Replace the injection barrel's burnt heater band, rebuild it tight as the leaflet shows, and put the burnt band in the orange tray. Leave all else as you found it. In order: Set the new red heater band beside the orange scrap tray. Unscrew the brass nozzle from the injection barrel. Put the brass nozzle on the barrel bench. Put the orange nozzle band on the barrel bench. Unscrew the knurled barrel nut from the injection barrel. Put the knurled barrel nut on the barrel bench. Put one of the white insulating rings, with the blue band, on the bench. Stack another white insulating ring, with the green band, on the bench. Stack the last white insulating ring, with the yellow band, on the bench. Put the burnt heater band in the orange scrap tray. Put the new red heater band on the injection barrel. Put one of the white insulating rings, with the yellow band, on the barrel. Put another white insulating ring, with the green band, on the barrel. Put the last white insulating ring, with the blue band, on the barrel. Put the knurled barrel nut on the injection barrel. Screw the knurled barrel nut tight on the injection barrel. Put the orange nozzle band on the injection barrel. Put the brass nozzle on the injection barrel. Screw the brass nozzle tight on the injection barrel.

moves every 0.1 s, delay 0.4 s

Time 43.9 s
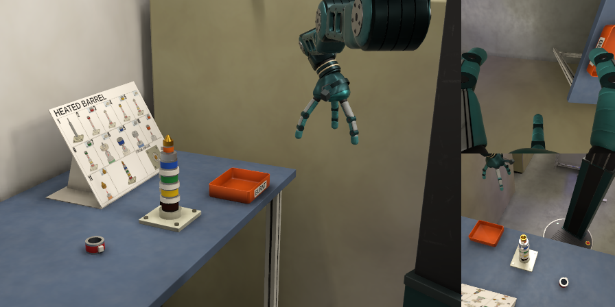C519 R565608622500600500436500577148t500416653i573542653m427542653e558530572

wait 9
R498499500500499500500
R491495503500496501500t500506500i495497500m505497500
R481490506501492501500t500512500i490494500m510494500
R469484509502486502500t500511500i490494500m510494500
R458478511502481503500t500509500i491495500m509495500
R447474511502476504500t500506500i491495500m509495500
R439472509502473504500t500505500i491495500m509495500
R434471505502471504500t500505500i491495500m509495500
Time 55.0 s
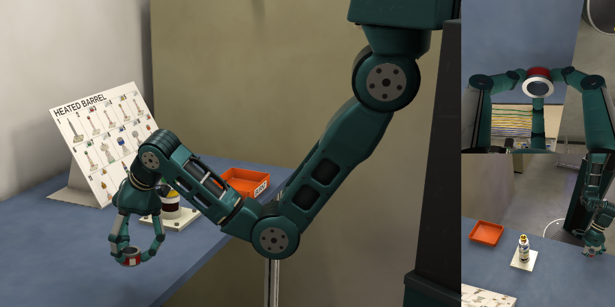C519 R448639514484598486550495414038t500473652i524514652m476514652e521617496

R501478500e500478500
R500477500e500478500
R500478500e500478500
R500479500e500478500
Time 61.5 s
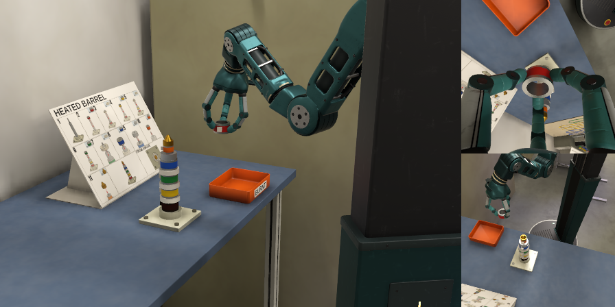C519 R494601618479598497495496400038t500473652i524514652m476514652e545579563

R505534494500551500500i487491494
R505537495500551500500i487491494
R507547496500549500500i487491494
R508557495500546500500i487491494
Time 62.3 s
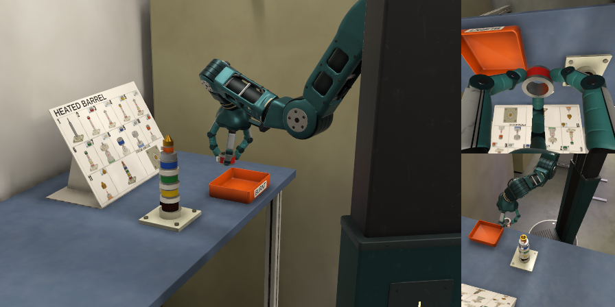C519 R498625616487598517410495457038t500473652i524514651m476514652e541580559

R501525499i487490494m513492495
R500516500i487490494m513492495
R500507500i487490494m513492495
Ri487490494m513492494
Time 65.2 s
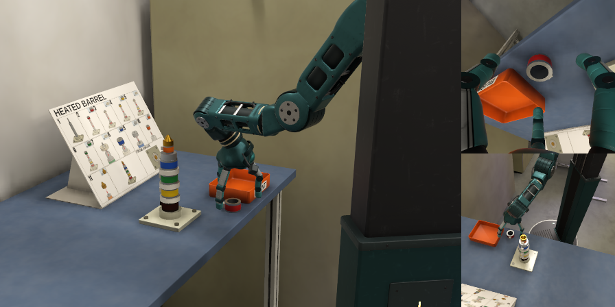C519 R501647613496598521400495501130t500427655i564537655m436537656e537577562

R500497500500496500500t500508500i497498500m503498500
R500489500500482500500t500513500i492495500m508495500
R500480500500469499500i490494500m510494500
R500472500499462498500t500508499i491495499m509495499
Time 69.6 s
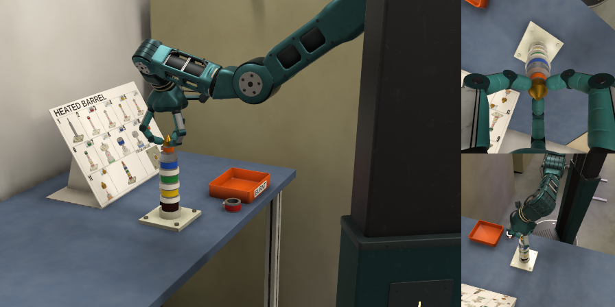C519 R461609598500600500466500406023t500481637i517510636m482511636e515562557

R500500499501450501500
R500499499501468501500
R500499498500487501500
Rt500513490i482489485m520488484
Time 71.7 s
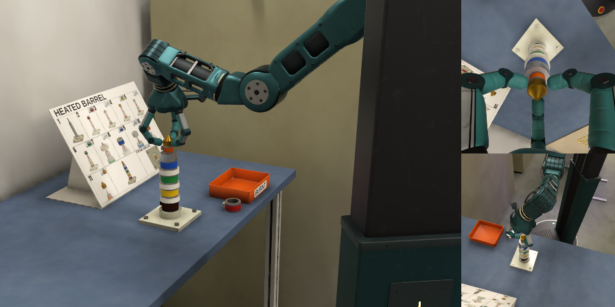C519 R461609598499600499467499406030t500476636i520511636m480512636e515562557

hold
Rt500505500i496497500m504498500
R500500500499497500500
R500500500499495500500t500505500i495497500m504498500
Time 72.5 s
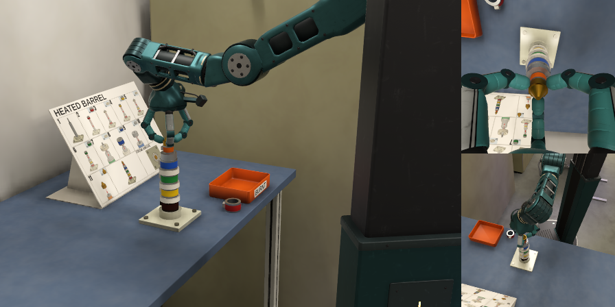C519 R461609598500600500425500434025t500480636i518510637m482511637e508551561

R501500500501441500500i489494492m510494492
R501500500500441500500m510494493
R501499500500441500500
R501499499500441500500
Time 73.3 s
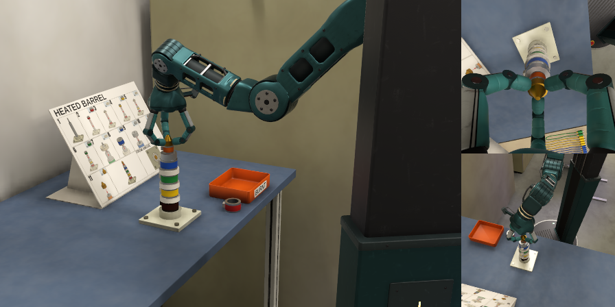C519 R460609598501600499534499406021t500481635i516509636m484509636e524570556

hold
R501499499500501500500t500504498i495497497m505497497
R501499499500502500500t500500501i499500500m501500500
R501499499500505500500t500499500i501500500m499500500
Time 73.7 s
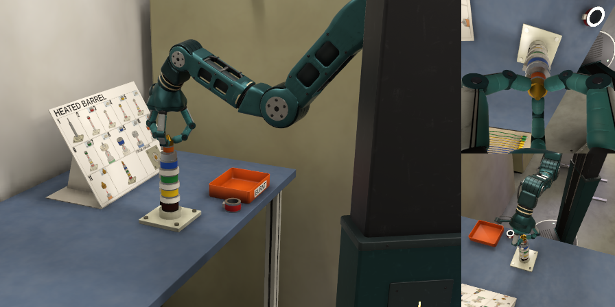C519 R460609599500600500577500436021t500481636i516509636m484509636e529573557

R501500499500510500500t500498500i502501500m499501500
R500501499500527500500t500498499i502501499m498501499
R500500499500546500500t500498499i502501499
R500499500500557500500t500498499i502501500m498501500
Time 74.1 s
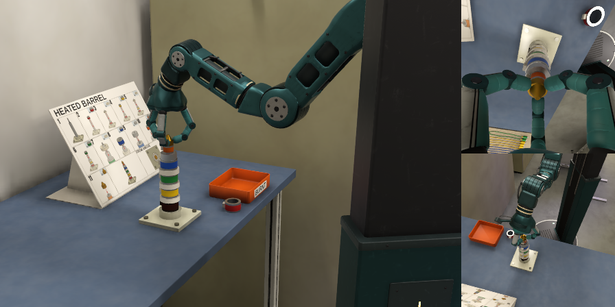C519 R460609599500600500576500435022t500480636i516509636m483510636e529573557

R499500500500559500500t500499500i502501500
R499500500500559499500
R499500501500559499500
R500499501500559500500t500500501i501500501
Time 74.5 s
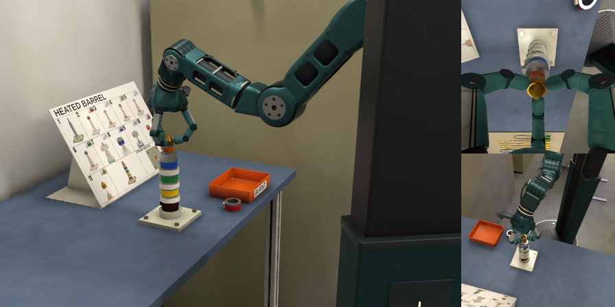C519 R461609598500600499548500412027t500478636i518510636m481511636e526572556

R500499500501555500500
R501499501501535499500
R501499501500514499500
hold
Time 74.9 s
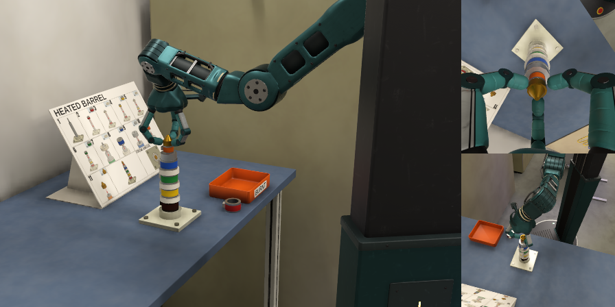C519 R460609598500600499467499406030t500476636i520511636m480511636e515562557

hold
R500500500500499500500t500503500i497499500m502499501
R499500500500497500500t500505500i496497500m504498501
R499500500500495500500t500505500i495497500
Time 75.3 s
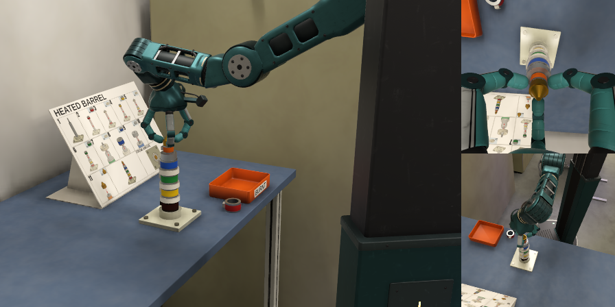C519 R461609598500600500424500435030t500476637i520512637m480511636e508551561

R500500499500491500500t500501500i498499500m501500500
R500500499500473501500t500501498i497498497m503498497
R500501499500454501500t500504496i492496494m508495494
R500500500500443500500t500508494i489494491m512493491
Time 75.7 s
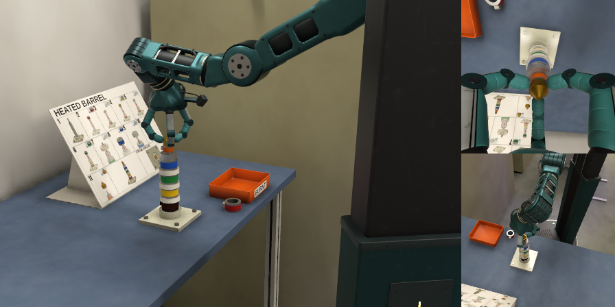C519 R461609598500600500425500434026t500479637i518511637m481511637e508551561

R500500500500441500500i490494494m511494493
R500499500500441500500t500507496
R500499500500441500500
R500499500501441500500i491494493
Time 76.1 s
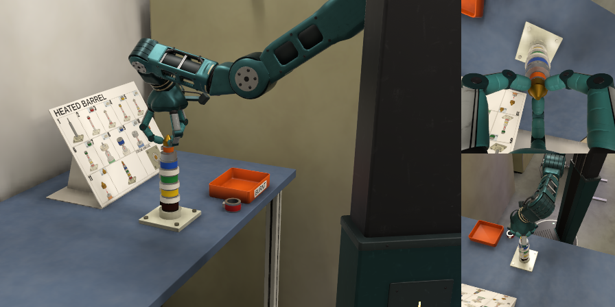C519 R460609598499600499453499412022t500481636i516509636m483510636e513559558

R500499499501445501500
R500499500500464501500
R500499500500485501500
hold
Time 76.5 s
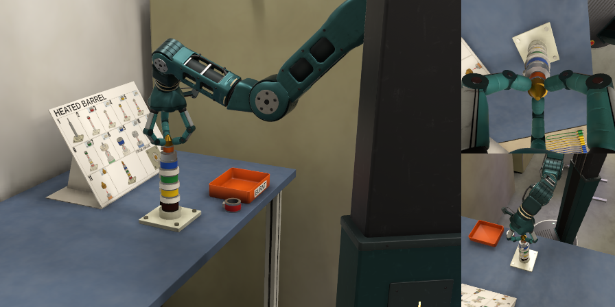C519 R461609598501600499534499406021t500481635i516509636m484509636e524570556

R500499499
Rt500505497i493496495m508495495
R500499499500502500500t500502499i497498499m503498499
R500500499500503500500t500499500i501500500m499500500
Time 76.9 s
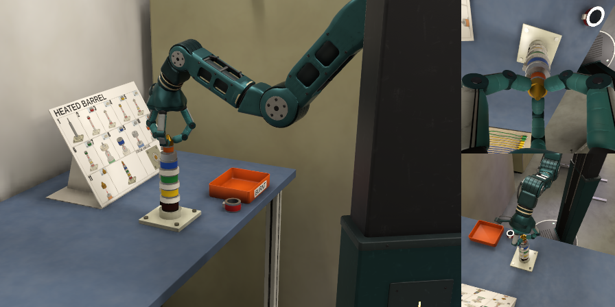C519 R460609599500600500577500436021t500481635i516509636m484509636e529573558

R500500499500504500500t500498500
R500500499500509500500t500498500i502501500m498501500
R500500499499527499500t500498500
R500500500499546499500t500498500i502501500m498501500
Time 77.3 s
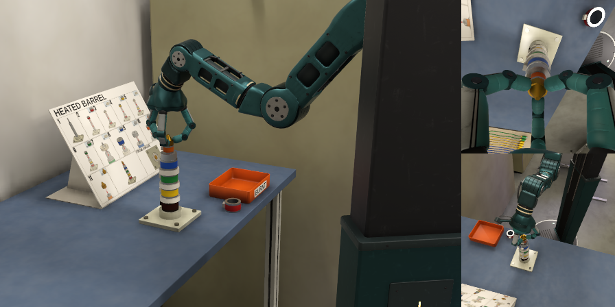C519 R460609599500600500576500435021t500481636i516509636m483510636e529573557

R499500500500557500500
R499500500501559500500i502501500
R500500500501559499500m499501500
R500500501500559499500
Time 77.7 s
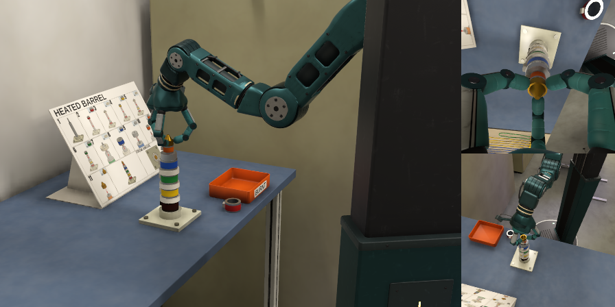C519 R461609598500600499564500423026t500478636i518510636m482511636e527572557

R500500501500559500500
R500499501500555500500
R501499501500536499500
R501499500500515499500
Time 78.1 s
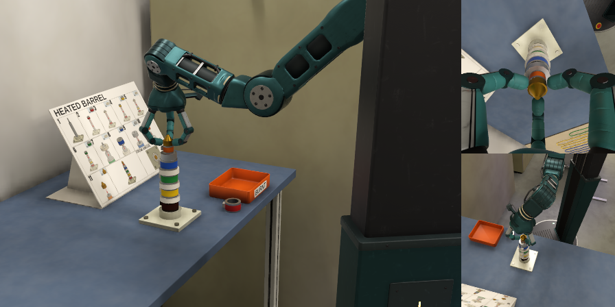C519 R460609598500600499488499401029t500477636i520511636m480511636e518565556

hold
hold
R500500500500498500500t500503500i498499500m502499500
R499500501500497500500t500505500i496498500m504498500
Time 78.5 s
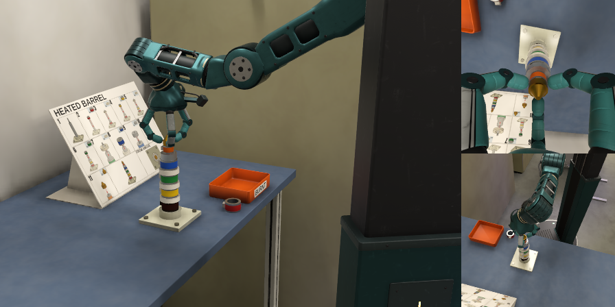C519 R460609598500600500426500433030t500477636i520512636m480512636e508552561

R499500500500495500500i496498500m504498500
R499500500500490500500t500504500i496498500m504498500
R500500500500473500500t500500499i497498498m502499498
R500501500500454501500t500503497i493496495m506496495
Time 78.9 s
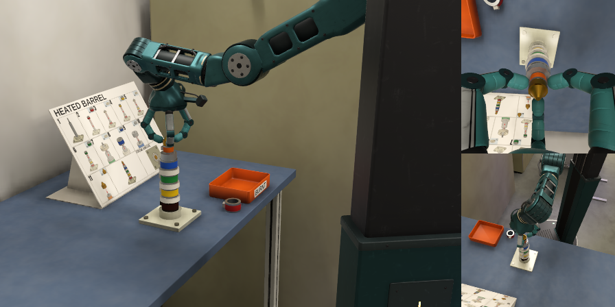C519 R461609598500600500424500435029t500477636i520511636m480512636e508551561

R500501500500443501500t500507495i489493491m510494492
R500500500500441500500m510494493
R500499500500441500500i490494493
R500499500500441500500
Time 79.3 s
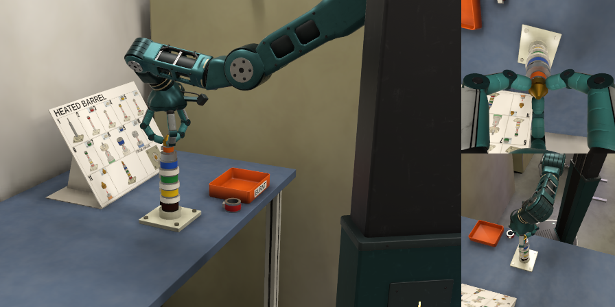C519 R460609598500600500437500422023t500481636i517510637m483510637e510555560

R500499500501441501500
R500499500501445501500
R500499500501464501500
hold
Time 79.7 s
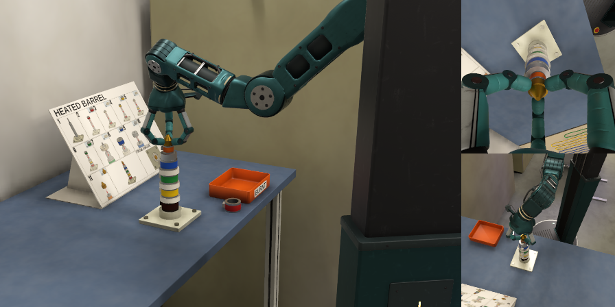C519 R460609598500600499514499401021t500481635i516509635m484509635e521568556

Rt500506496i492495494m508495495
Rt500504497i494496496m506496496
Rt500503498i495497497m504497497
R500499500499501499500t500501499i498499499m502499499
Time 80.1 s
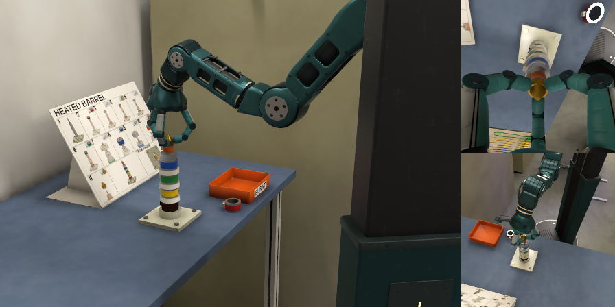C519 R460609599500600500575500434021t500481635i516509635m484509635e529573557

R500499500500502499500t500499500i501500500m499500500
R500500500500504500500t500499500
R500500499500510500500t500498500i501501500m499501500
R500500499500528500500t500497500i502501500m498501500
R500500500500546500500
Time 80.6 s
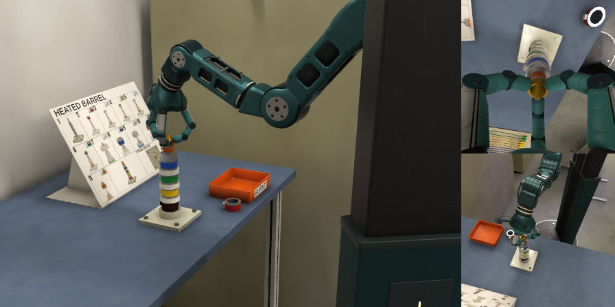C519 R460609599500600500577500436022t500481635i517510636m483510635e529573558

R500501500500556500500
R499500500500558499500
R499500500500559499500t500499501i501501500m499501500
R500499500500559499500
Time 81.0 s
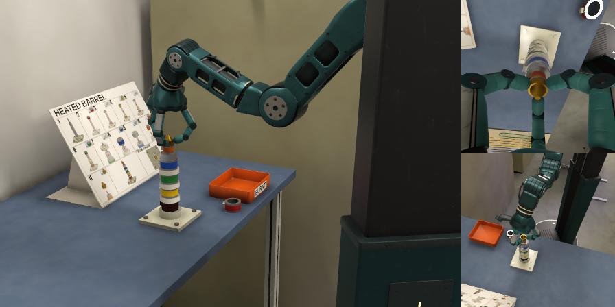C519 R460609598500600500563500423026t500478635i519511636m482511636e527572557

R500500500500559500500
R500499500501555500500
R501499501501536499500
R501499501500515499500
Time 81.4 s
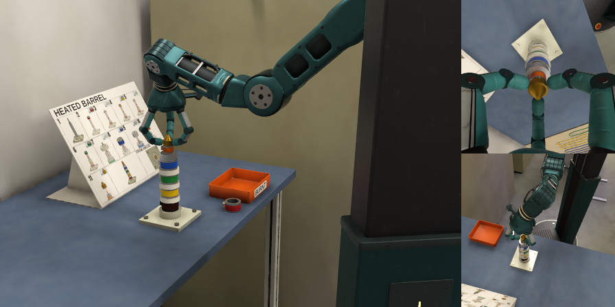C519 R460609598500600499488499401029t500477636i520511636m480511636e518565556

hold
hold
R500500500500498500500t500503500i498499500m502499500
R500500500500497500500t500506500i496498500m504498500
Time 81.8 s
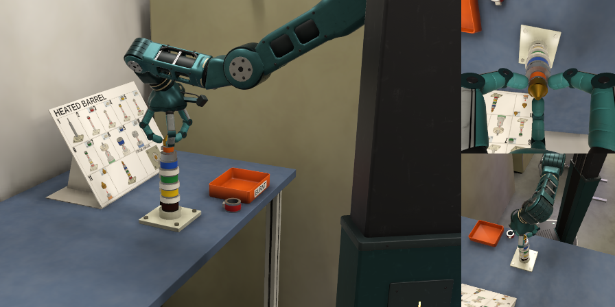C519 R460609598500600500426500433031t500476637i520512636m480512636e508552561

R500500500500495500500
R499500500500491500500t500504500i496498500m504498500
R499500500500473501500t500500499i498499499m502499499
R500500499500454501500t500503497i493496495m506497496
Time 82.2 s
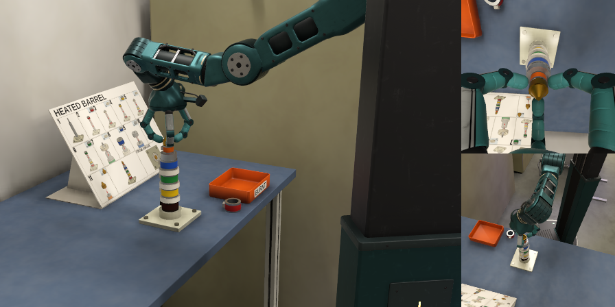C519 R460609599500600500424500435030t500477637i520512636m480512636e508551561

R500500499500443500500t500507494i489494492m510494493
R500500500500441500500t500508495i489494492m510494493
R500500500500441500500i490494493
R500500500501441501500
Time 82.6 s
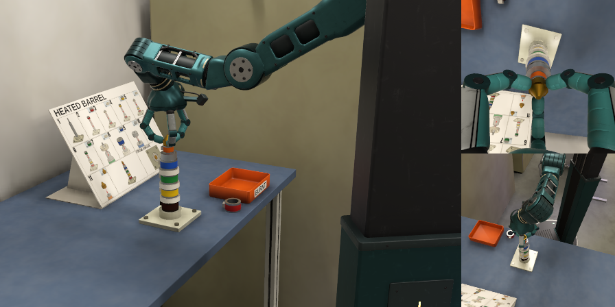C519 R460609598500600500437500422023t500481637i518510637m483510636e510555560

R500500500500441500500
R500499500500444500500
R500499500500464500500
R500499500501485501500
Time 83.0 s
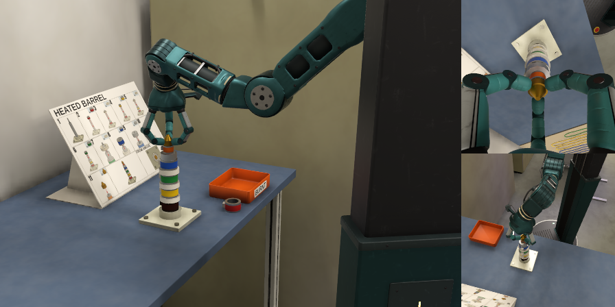C519 R460609598500600499514499401021t500481636i516509635m484509635e521568556

hold
hold
hold
hold
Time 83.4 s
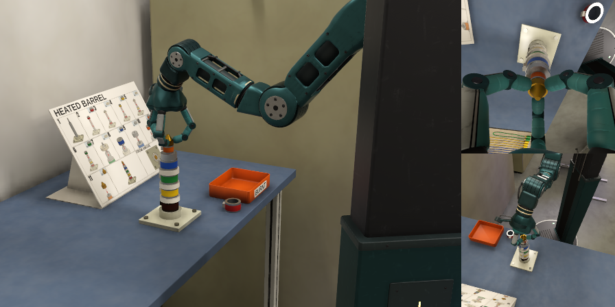C519 R460609598501600500576499434021t500481636i516509635m484509635e528573558

R500499500500502500500t500504498i495497497m505497497
R500500500500503500500t500499500i499500500m501500500
R500500500500505500500i501500500m499500500
R500500500500509500500t500498500i501501500m499501500
R500500500499527499500t500498500i502501500m498501500
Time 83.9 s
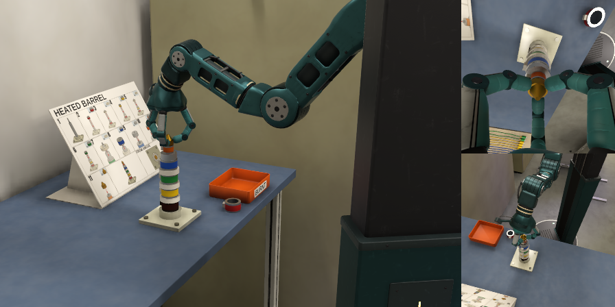C519 R460609598500600500577500436021t500481636i516509635m484509635e529573557

R500500500499546499500t500497500m498501500
R499500500500557500500
R499500499501559500500m499501499
R500500500501559499500i501501500m499501500
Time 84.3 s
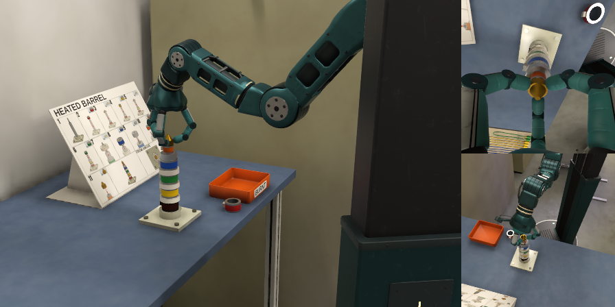C519 R460609598500600500572500431024t500479636i518510636m482510636e528573557

R500500500500559499500
R500500500500559500500
R500499500500555500500
R501499501500535499500
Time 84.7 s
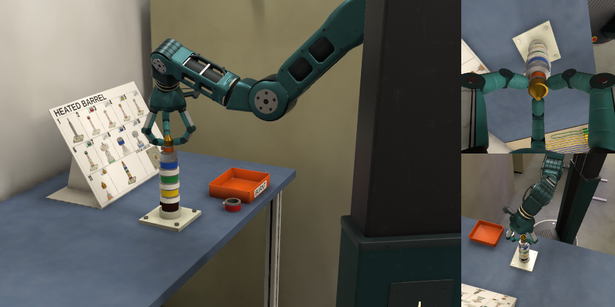C519 R460609598499600499508499400029t500477636i519511636m481511636e521568556

R501499501500514499500
hold
hold
R500500500500499500500t500503500i498499500m502499500
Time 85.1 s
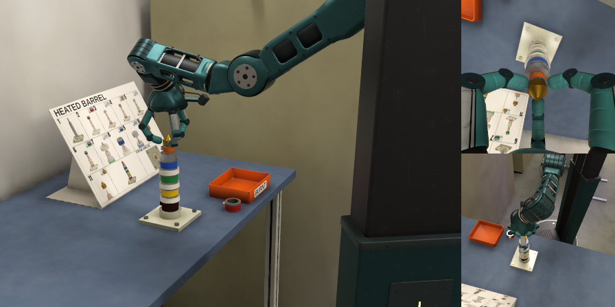C519 R460609598499600500433499426030t500477636i520512636m480512636e510554560

R499500500500497500500t500505500i496498500m504498500
R499500500500495500500t500505500
R500500500500491500500t500504500i496498500m504498500
R500500500500473501500t500500499i497499498m502499499
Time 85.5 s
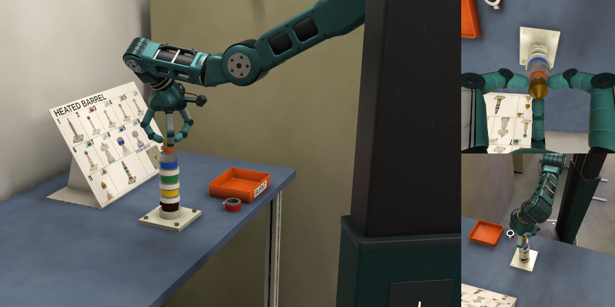C519 R461609598500600500424500435030t500477636i520512636m480512636e508551561

R500501500500454501500t500503497i493496495m506496496
R500501500500443500500t500507494i489493491m510494492
R500500500500441500500
R500499500500441500500t500507496i490494493
